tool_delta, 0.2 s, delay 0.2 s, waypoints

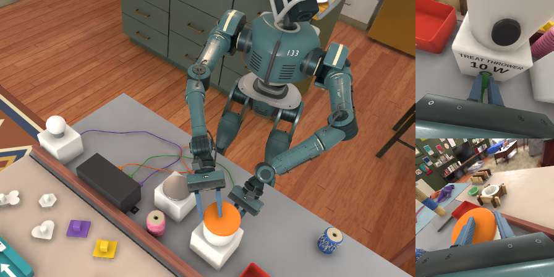R 112 894 532, 18 39 -90, -98 18 -12, 44. L 199 1051 593, -45 71 -54, -78 -1 63, 14. Base. Camera 1097, 8 73 68, 99 -12 0

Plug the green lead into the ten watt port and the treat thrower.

R487503506499497499499 L505500502501501500486 B500500500
